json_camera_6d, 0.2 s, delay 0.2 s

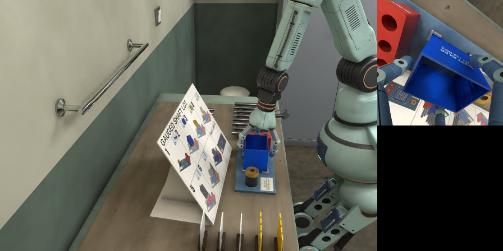R 236 71 1239, -11 86 50, -15 48 -86, 100, tips 0 -56 146, 52 30 147, -50 29 147. Base. Camera 750, -3 -88 -47
{"arm": {"position": [0.236, 0.071, 1.239], "rotation": [0.982, 0.170, -0.078, -0.151, 0.480, -0.864], "gripper": 0.100, "thumb": [0.000, -0.056, 0.146], "index": [0.052, 0.030, 0.147], "middle": [-0.050, 0.029, 0.147]}, "base": [0.000, 0.000, 0.000]}

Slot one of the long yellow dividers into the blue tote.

{"arm": {"position": [0.235, 0.035, 1.220], "rotation": [0.982, 0.170, -0.078, -0.151, 0.480, -0.864], "gripper": 0.099, "thumb": [0.000, -0.055, 0.146], "index": [0.052, 0.031, 0.146], "middle": [-0.050, 0.029, 0.147]}, "base": [0.000, 0.000, 0.000]}
